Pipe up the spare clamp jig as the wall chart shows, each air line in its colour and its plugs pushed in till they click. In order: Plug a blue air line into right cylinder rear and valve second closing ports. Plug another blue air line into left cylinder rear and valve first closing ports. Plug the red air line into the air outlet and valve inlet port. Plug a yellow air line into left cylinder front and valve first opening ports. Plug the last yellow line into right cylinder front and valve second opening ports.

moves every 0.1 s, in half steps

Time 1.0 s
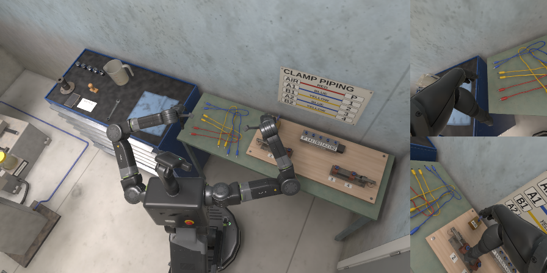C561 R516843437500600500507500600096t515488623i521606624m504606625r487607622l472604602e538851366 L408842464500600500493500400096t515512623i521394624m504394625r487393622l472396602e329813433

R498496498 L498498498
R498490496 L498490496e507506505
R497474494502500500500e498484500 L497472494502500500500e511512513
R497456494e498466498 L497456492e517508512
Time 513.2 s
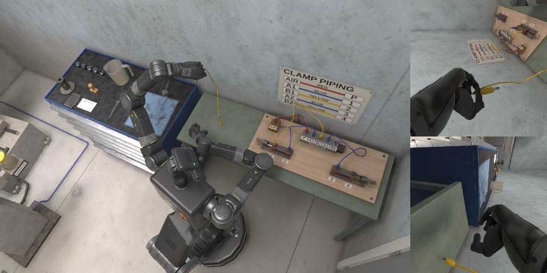C561 R428866457529562573407500536012t517528606i518566608m507543574r490541566l478539559e510847390 L446762477529564571407500537000t518462606i520448608m507455563r490457555l478458551e358783460

hold
hold
hold
hold
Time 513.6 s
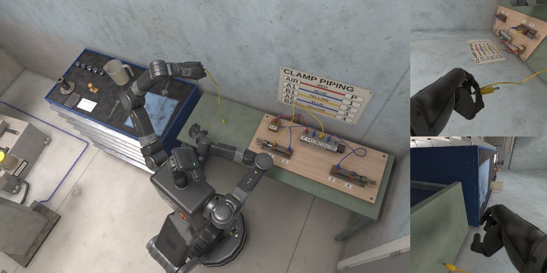C561 R428866457529562573407500536012t517528606i518566608m507543574r490541566l478539559e510847390 L446762477529564571407500537000t518462606i520448608m507455563r490457555l478458551e358783460

hold
hold
hold
hold
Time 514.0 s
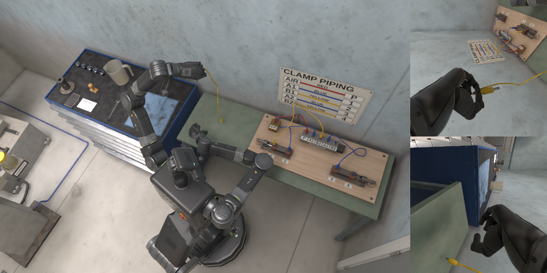C561 R428866457529562573407500536012t517528606i518566608m507543574r490541566l478539559e510847390 L446762477529564571407500537000t518462606i520448608m507455563r490457555l478458551e358783460

hold
hold
hold
hold
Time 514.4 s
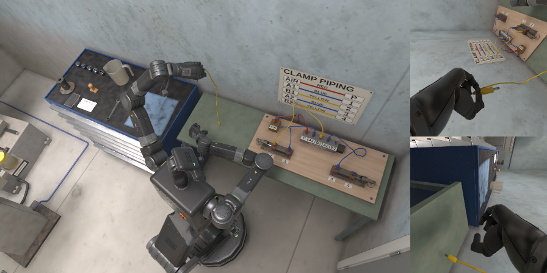C561 R428866457529562573407500536012t517528606i518566608m507543574r490541566l478539559e510847390 L446762477529564571407500537000t518462606i520448608m507455563r490457555l478458551e358783460

hold
hold
hold
hold
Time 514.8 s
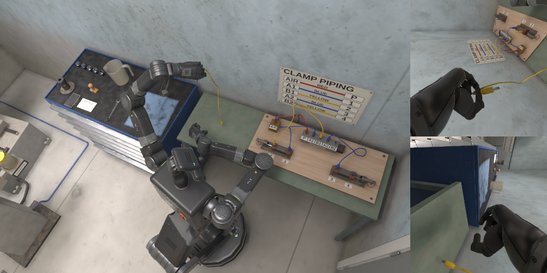C561 R428866457529562573407500536012t517528606i518566608m507543574r490541566l478539559e510847390 L446762477529564571407500537000t518462606i520448608m507455563r490457555l478458551e358783460

hold
hold
hold
hold
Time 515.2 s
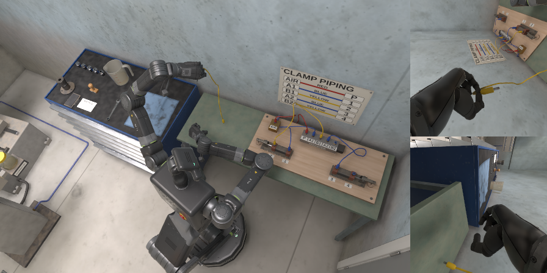C561 R428866457529562573407500536012t517528606i518566608m507543574r490541566l478539559e510847390 L446762477529564571407500537000t518462606i520448608m507455563r490457555l478458551e358783460

hold
hold
hold
hold
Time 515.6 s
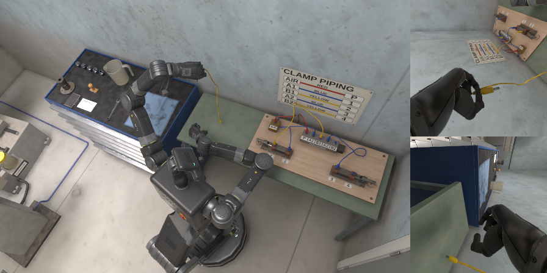C561 R428866457529562573407500536012t517528606i518566608m507543574r490541566l478539559e510847390 L446762477529564571407500537000t518462606i520448608m507455563r490457555l478458551e358783460

hold
hold
hold
hold
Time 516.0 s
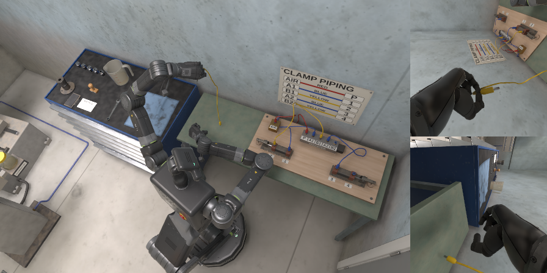C561 R428866457529562573407500536012t517528606i518566608m507543574r490541566l478539559e510847390 L446762477529564571407500537000t518462606i520448608m507455563r490457555l478458551e358783460

hold
hold
hold
hold
